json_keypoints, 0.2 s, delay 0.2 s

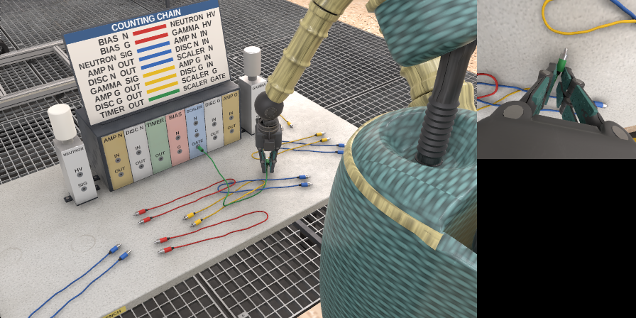R 657 -245 34, 5 -5 -100, -67 -75 0, 12. Camera -209 644 961, 61 -53 -59, -67 -74 -3
{"arm": {"points": [650.6, -239.4, 153.7, 667.8, -233.3, 34.1, 646.5, -257.0, 34.1]}}

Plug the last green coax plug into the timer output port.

{"arm": {"points": [686.1, -150.3, 198.3, 700.9, -143.0, 78.6, 687.1, -166.2, 78.6]}}
